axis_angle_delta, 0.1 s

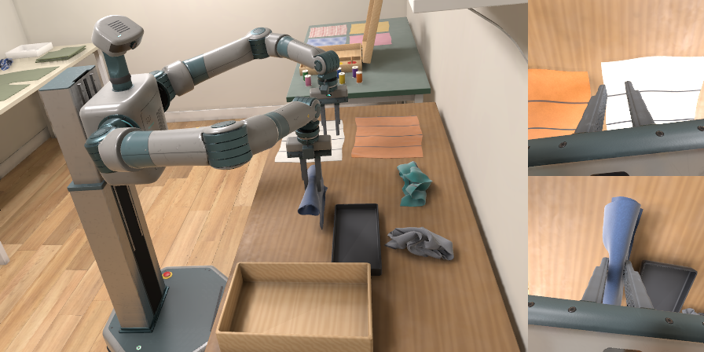R 626 -126 88, 0 1 -100, 100 -4 0, 26. L 689 223 102, 0 -1 -100, -100 -1 0, 33. Base. Camera 711 -1421 895, -15 85 -50, 99 10 -13

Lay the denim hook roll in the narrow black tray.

right position: -0.4 -3.8 0.0; rotation: -0.35 0.66 -0.67 0.7; gripper: 2.0
left position: 0.0 0.0 0.0; rotation: 0.96 -0.29 0.03 0.1
base: 0.0 0.0 0.0
